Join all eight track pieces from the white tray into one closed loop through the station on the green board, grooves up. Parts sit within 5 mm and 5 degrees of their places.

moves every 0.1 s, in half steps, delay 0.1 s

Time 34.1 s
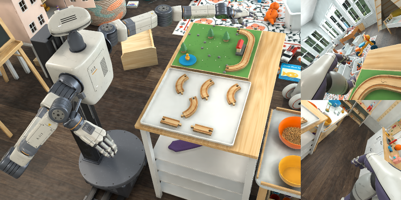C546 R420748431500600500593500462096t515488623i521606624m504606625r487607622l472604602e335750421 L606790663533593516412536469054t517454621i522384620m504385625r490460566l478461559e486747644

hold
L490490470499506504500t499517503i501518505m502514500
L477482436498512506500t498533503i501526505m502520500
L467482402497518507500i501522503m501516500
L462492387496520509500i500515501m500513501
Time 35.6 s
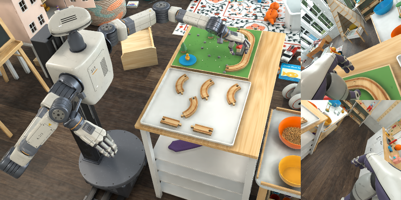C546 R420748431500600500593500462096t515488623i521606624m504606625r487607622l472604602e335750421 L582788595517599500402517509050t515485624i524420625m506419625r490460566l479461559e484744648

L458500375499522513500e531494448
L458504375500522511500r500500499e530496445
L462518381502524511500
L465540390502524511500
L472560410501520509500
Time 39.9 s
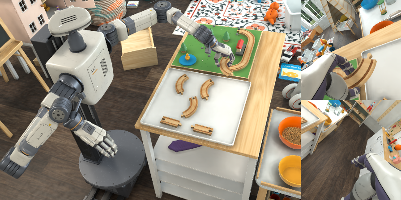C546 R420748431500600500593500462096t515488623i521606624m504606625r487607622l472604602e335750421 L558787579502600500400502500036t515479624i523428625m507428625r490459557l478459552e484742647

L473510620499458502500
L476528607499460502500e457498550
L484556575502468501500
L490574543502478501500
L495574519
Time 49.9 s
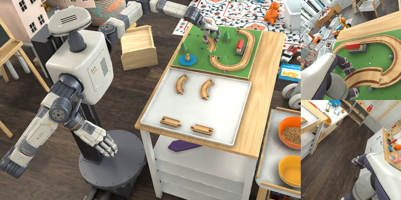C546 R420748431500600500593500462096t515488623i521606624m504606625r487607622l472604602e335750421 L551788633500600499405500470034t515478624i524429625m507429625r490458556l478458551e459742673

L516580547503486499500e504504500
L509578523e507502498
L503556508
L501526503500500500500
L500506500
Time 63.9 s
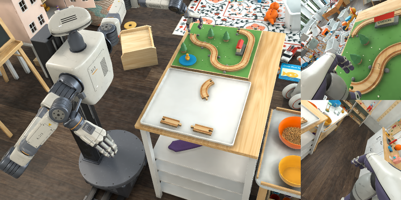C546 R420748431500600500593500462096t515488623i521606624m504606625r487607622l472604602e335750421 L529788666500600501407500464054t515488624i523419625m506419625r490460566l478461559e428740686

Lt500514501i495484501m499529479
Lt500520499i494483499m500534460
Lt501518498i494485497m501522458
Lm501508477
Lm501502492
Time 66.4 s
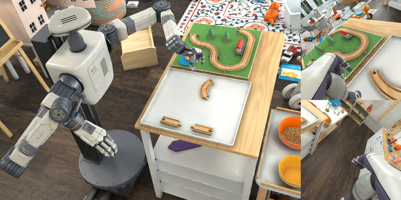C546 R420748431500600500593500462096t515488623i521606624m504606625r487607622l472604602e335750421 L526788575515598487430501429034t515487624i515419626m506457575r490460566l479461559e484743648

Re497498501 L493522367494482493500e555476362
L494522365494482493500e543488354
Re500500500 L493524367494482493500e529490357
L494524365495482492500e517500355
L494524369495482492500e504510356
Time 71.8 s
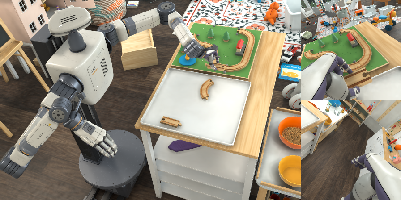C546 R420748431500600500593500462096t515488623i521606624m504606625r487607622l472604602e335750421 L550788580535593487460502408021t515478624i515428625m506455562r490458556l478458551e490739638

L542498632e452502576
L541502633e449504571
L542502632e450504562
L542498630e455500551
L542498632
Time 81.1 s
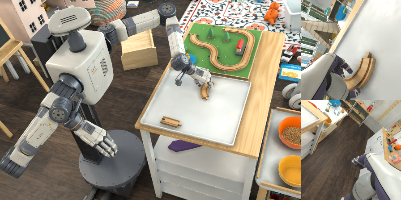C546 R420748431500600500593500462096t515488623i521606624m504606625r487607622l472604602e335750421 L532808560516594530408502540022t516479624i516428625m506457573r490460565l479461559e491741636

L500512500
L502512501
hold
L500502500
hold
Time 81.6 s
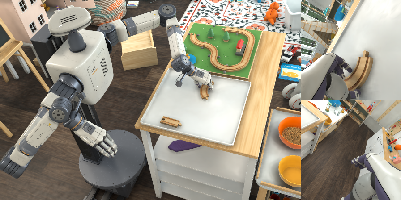C546 R420748431500600500593500462096t515488623i521606624m504606625r487607622l472604602e335750421 L533811560515594530409502541030t515484624i515422625m506457574r490460566l478461560e491743636

hold
Lt500497500i500502500
Lt500495500i500505500
Lt500495500
Lt500496500i500504500
Lt500497500i500504500
Lt500499500i500502500
Lt501493499i501508499m500500498r500500498l501500498
Lt501486497i502514497m500500497r500500497
Lt501484496i502516496m500500497r500500497l501500497
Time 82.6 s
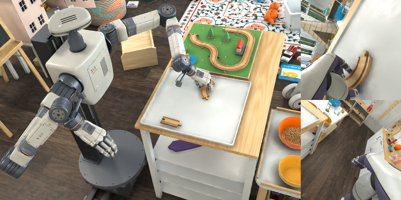C546 R420748431500600500593500462096t515488623i521606624m504606625r487607622l472604602e335750421 L533811560515594530409502541022t515479624i515427625m506457574r490460566l479461559e491743636

L501478509t501482496i502517496m500500497r500500497
L501446520m500500497r500500497l501500497
L502416539501506498500m500500497r500500497e474456550
L501404558500512500500m500500497r500500497l500500498
L503414582500516500500m500500497r500500497l500500498
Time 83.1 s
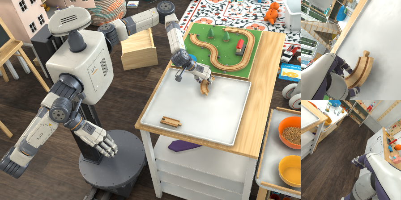C546 R420748431500600500593500462096t515488623i521606624m504606625r487607622l472604602e335750421 L533802564516594530409502542021t515478624i516428625m506457569r490460561l479461555e488738641

L506434601500518500500
L508462614502520501500i501517496m500500497r500499498l500499498
L509480623499520502500
L507494627499520502500
L507498627500520500500m500499499r499499499l500499499
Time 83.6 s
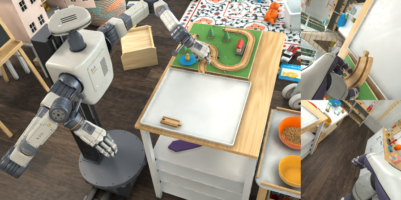C546 R420748431500600500593500462096t515488623i521606624m504606625r487607622l472604602e334750421 L534787590520594527417501556021t515478624i515428625m506456564r490459558l479460552e469736665

L508500625500520500500
L506500624500518500500
L507500621500518500500t502483496r500499499l500499499
L507500616500518500500e432520527
L508502614502518501500e444520517
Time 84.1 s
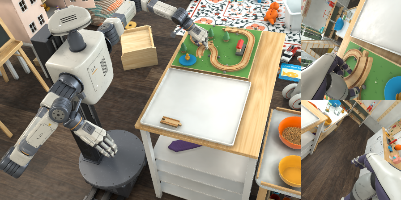C546 R420748431500600500593500462096t515488623i521606624m504606625r487607622l472604602e334750421 L536787621524594523428502569021t515478624i515428625m506456563r490458556l478459551e446741680

L507500610503518499500e454518514
L507498612501518498500e464512510
L506500614500518500500
L506500618502518501500
L507500621502520501500
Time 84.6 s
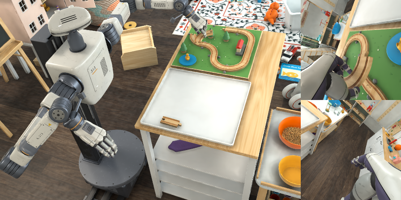C546 R420748431500600500593500462096t515488623i521606624m504606625r487607622l472604602e335750421 L538787649528594519439502579021t515478624i515429625m506456563r490458556l478458551e434745684

L509502623502520501500
L508502625500520500500
L507506622500520500500
L507514621502518501500
L507536595502516501500
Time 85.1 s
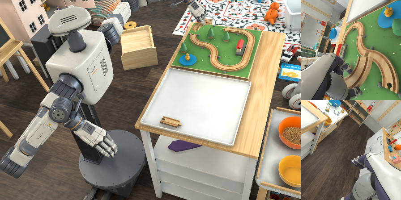C546 R420748431500600500593500462096t515488623i521606624m504606625r487607622l472604602e335750421 L540788681530594514453502588021t515478624i515429625m506456563r490458556l478458551e438744683

L505564566502514501500
L503576537
L503570520503502499500
L501546509
L499520504
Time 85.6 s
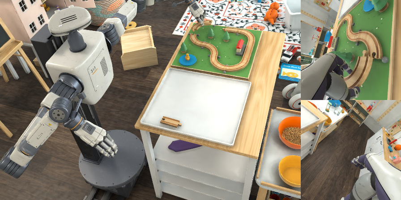C546 R420748431500600500593500462096t515488623i521606624m504606625r487607622l472604602e335750421 L542802696531594511462501592021t515478624i515429625m506456563r490458556l478458551e450742678

hold
hold
hold
hold
L497502497
L494506493
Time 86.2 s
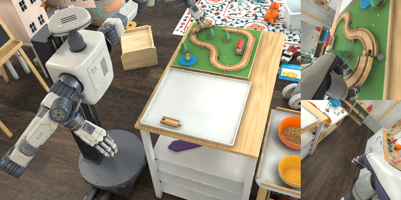C546 R420748431500600500593500462096t515488623i521606624m504606625r487607622l472604602e335750421 L542804696531594512462501592021t515478624i515429625m506456563r490458556l478458551e451742678

L496506494
L497506497
L499506497
L499506497
L501504498
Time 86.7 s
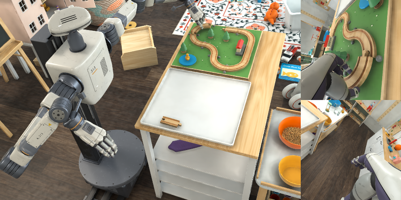C546 R420748431500600500593500462096t515488623i521606624m504606625r487607622l472604602e335750421 L541806695531594512462501592021t515478624i515429625m506456563r490458556l478458551e449742679

L501502498
L501504498
L500508500
L500512500
L500512500500502500500t500483496r500499500
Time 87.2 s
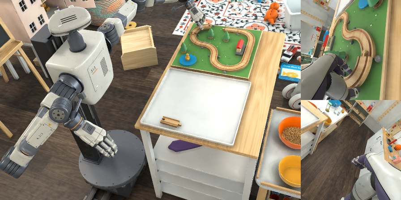C546 R420748431500600500593500462096t515488623i521606624m504606625r487607622l472604602e335750421 L541807695531594512462501592021t515478624i515429625m506456563r490458556l478458551e449742679

L500508500
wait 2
Lt501484496i502516496
Lt501492499i501508499
Lt500501500i500499500
L500496500t500502500i500498500
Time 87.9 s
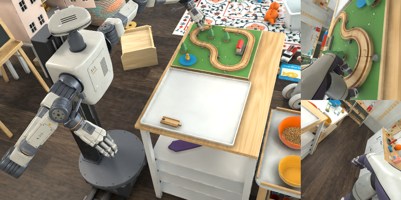C546 R420748431500600500593500462096t515488623i521606624m504606625r487607622l472604602e335750421 L541809695531594511462501593022t515478624i515428625m506456563r490457556l478458550e450742678

L500490500t500504500i500496500
L500472500t500508500i500493500m500501503r500502502l500501502
L500454500m500500506r500503504l500501503
L500440500t500504500m500500506r500502506l501502506
L500434500m500500506l501501503
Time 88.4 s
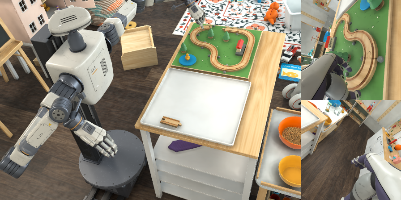C546 R420748431500600500593500462096t515488623i521606624m504606625r487607622l472604602e335750421 L541802695532594511462501593034t515487624i515420625m506456567r490460559l478459553e449742679

L500432500m500501505l501502503
L500436500r500500502l501501503
L500460500m500500502r500500502
L500484500r500500502l500500502
Lr500500502
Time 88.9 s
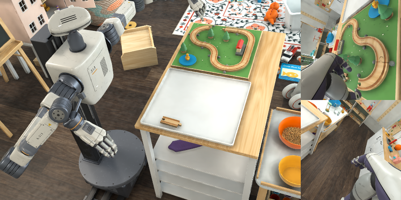C546 R420748431500600500593500462096t515488623i521606624m504606625r487607622l472604602e335750421 L541788695532594512462501593034t515487624i515420625m506457574r490460564l479461558e447741680

Ll500500501
Lr500500501
Lt500501500i500498500m500500501
Lt500506501i502492501m499499512
Lt500515501i505487501m499490532
Lt501520499i506481499m499461546
Lt501518498i506486499m501441536
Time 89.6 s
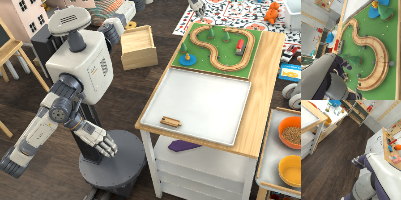C546 R420748431500600500593500462096t515488623i521606624m504606625r487607622l472604602e335750421 L541788695531594511462501593046t514494625i517411626m505456590r490460566l479461559e447741680

Li504491499m501457516
Li502496499m501475501
Lm500490499
hold
Lm500498500
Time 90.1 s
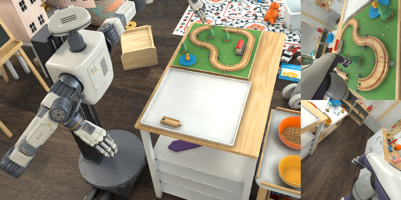C546 R420748431500600500593500462096t515488623i521606624m504606625r487607622l472604602e335750421 L541788695531594511462501593096t515512623i523396625m506396625r490460566l479461559e447741680

hold
L495498481500502500500t500484501i500512501m500512500
L485492449499506502500
L476490418499510504500t500487501i500511500m500511500
L468494394498514506500t500488500i500509500m500512500
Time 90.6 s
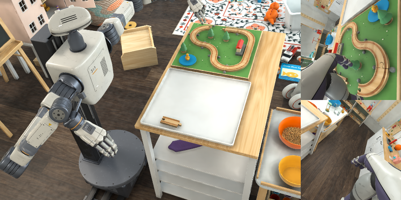C546 R420748431500600500593500462096t515488623i521606624m504606625r487607622l472604602e335750421 L539788689531595511465501594077t515498624i523407626m506405625r490460566l479461559e444742681

L463498379497516507500t500494500i500510500m500512500
L462500376497516507500t500495500i500509500m500506500
L462500374497518507500t500497500i500503500m500505500
L462500374497518507500t500498500i500499500m500502500e489504502
L462498374497518507500t500493499i500502499m500505499r500500499l500500499e496506500
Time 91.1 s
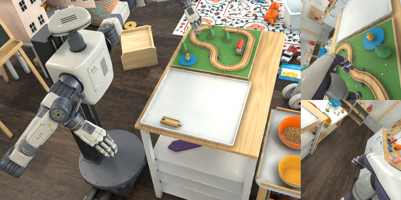C546 R420748431500600500593500462096t515488623i521606624m504606625r487607622l472604602e335750421 L529787658527596505478500598056t515489625i523418626m506418626r490460566l479461559e434743684

L464498375497516507500t500498500i500502500m500502500r500500501l500499500
L465500373497516507500t500492499i500506499m500504499r500500498l500499499
L463502372497518507500t500502500i501500500m500498500r500500501l500500501
L462500374498518506500
L464498377498516506500r500500501
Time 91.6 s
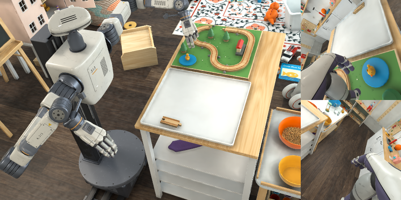C546 R420748431500600500593500462096t515488623i521606624m504606625r487607622l472604602e335750421 L519787626521598501493501600048t515484624i524421625m506420625r490460566l478461559e437743683

L464498377500516506500i500499500
L462500374499518508500
L463500372499518508500
L464502375500516506500
Re500498500 L463508372500516506500e579484455
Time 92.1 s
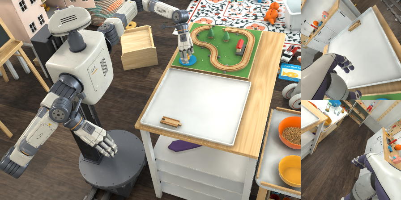C546 R420748431500600500593500462096t515488623i521606624m504606625r487607622l472604602e335750421 L510787594515599498508501600053t515487624i524419625m506419625r490460566l478461560e450740678

L463514372500516506500
L464518375500516506500
L462524376500518506500
L464526377500518506500e586488415
L465524378500516506500
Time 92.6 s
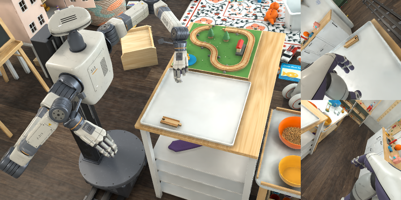C546 R420748431500600500593500462096t515488623i521606624m504606625r487607622l472604602e334750421 L500791562509600497522501597053t515487624i524419625m506419625r490460566l478461560e471737664

L464522375502516507500
L462524374502516507500
L464524375502516505500e564498377
L464524377500516504500e553502373
L464522381500516504500e542510379
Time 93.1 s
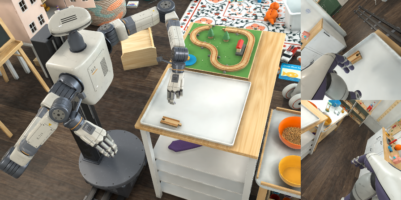C546 R420748431500600500593500462096t515488623i521606624m504606625r487607622l472604602e335750421 L491798531503600499536500593053t515487624i524419625m506419625r490460566l478461560e490736636

L467524391500512504500e530518387
L474526411501508503500e519512406
L481536437499504502500e510516429
L490532464e505518459
L497518486
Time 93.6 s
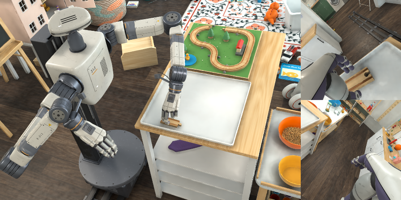C546 R420748431500600500593500462096t515488623i521606624m504606625r487607622l472604602e334750421 L483805508499600500543501590053t515487624i524419625m506419625r490460566l478461560e497739610

hold
hold
hold
Lt500498500i500503500m500503500
L500504500t500495500m500502500l501500499
L500510500t500498500m500503500l501500500
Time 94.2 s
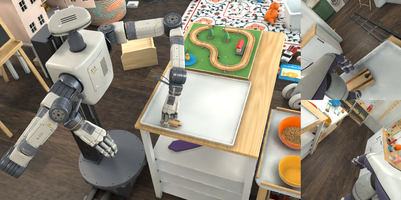C546 R420748431500600500593500462096t515488623i521606624m504606625r487607622l472604602e334750421 L483806507500600499543501590050t515486624i524421625m506420625r490460566l478461560e498740608

L500514500t500494500i499503500m500503500r500500499l500500499
L502512501t500501500i500501500m500501500r499500500l500500501
L502512501500502500500r500500501l500500501
L501512503i500499500r500500501l501500500
L499512502
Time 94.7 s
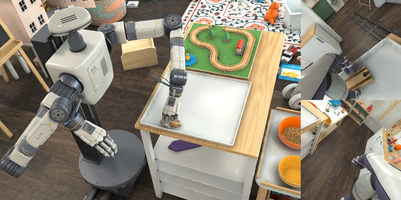C546 R420748431500600500593500462096t515488623i521606624m504606625r487607622l472604602e334750421 L483809507500600499544501590046t515484624i524423625m506422625r490460566l479461560e498742608

L499510502
L500506500
hold
hold
Lt500496500i500503500m501503500
Lt500495500i500505500m501504500
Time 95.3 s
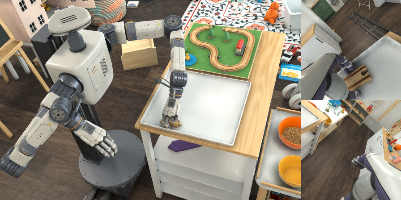C546 R420748431500600500593500462096t515488623i521606624m504606625r487607622l472604602e334750421 L484811507500600499544501590047t515484624i524423625m506422625r490460567l479461560e498743608

Lt500495500m500504500
Lt500496500i500505500m500504500
Lt500501500i500502500m500504500
Lt499500500i500501500m500499500
Lt500493499i500502500m500501500r500500499l500500499
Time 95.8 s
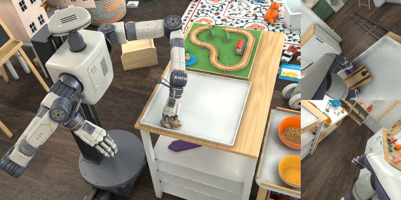C546 R420748431500600500593500462096t515488623i521606624m504606625r487607622l472604602e334750421 L483811507500600499544501590038t515481624i524428625m507428625r490460567l479461560e498743608

Lt501486498i499505499m500505499r500500497l500500498
Lt502482496i499508498m499508498l500500497
L508482518i499509498r500500497
L520460544500498500500t501483496i499510498m500509497r500500497l501500497
Re500500500 L535450577500492500500r500500497e488470583
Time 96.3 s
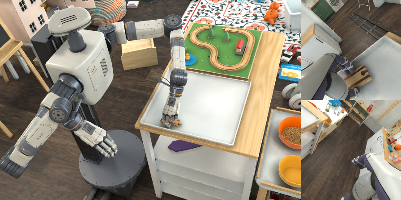C546 R420748431500600500593500462096t515488623i521606624m504606625r487607622l472604602e334750421 L484809510500600499544501590035t515478624i523428625m506428625r490460563l479461557e497743609

L545458605500484500500r500500497l501499498e477474611
L552466621500470500500r500500497l500500498e464476628
L554470623500458500500e452476625
L554470621502446501500r500499497l500500498
L554470621502438501500
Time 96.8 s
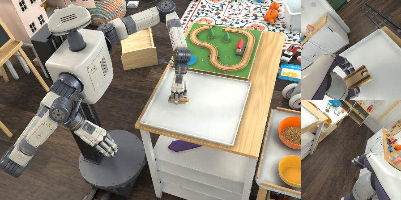C546 R420748431500600500593500462096t515488623i521606624m504606625r487607622l472604602e334749421 L496799537500600498522501598035t515478624i523428625m507428625r490460559l479461553e491736636

L554468621502434501500
L552470621500432500500t502483496r499499499l500499499
L552470621500432500500
L553470619500434500500
L553472619502434501500r500498499l500499499
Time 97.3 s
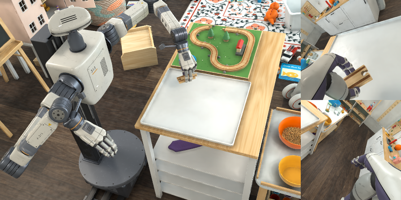C546 R420748431500600500593500462096t515488623i521606624m504606625r487607622l472604602e334750421 L510791567501600499464502593035t515478624i523428625m507428625r490459557l478459551e471735663

L555476620502434501500
L554484621502434501500
L556492622502434501500
L554498621501434498500
L554500621501434498500
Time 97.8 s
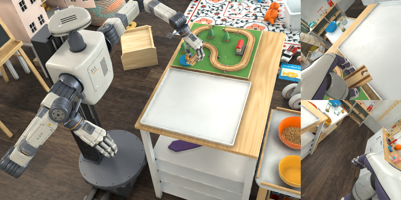C546 R420748431500600500593500462096t515488623i521606624m504606625r487607622l472604602e334750421 L524787598500600499419501558035t515478624i523428625m507428625r490457556l478458550e453739677

L554500621502434501500
L556500622502434501500
L558502623502434501500
L556502622501434498500
L555500624501432498500
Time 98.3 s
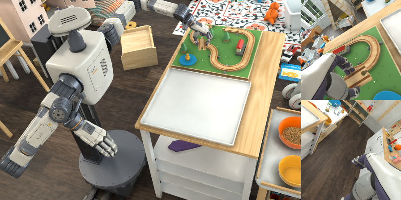C546 R420748431500600500593500462096t515488623i521606624m504606625r487607622l472604602e334750421 L538787629501600499400501504035t515478624i523428625m507428625r490457556l478458550e446741680

L554500621502434501500
L556500622502434501500
L557500620502434501500
Re501500498 L558500623503432499500e545484477
L557502620502434501500e558480466
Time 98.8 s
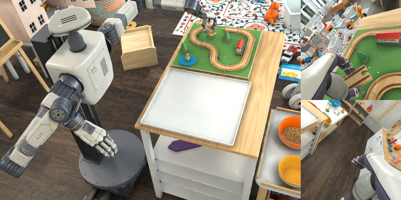C546 R420748431500600500593500462096t515488623i521606624m504606625r487607622l472604602e334750421 L552787660501600500415500448035t516478624i523428625m507428625r490457556l478458550e450740678

L559500621503434499500e568478457
L556508618500434500500e578482446
L546534597503442499500e580490441
L533568566502452501500
L520582538503470499500
